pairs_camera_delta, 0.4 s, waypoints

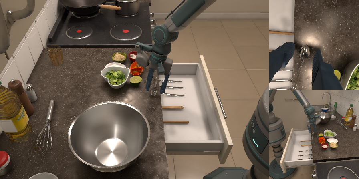R 65 -10 1047, -20 80 57, -96 -27 4, 46. Camera 892, -1 -73 -69

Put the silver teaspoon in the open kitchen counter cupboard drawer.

position x=+1 y=+21 z=+19 rotation rx=+0.2 ry=-0.8 rz=-0.3
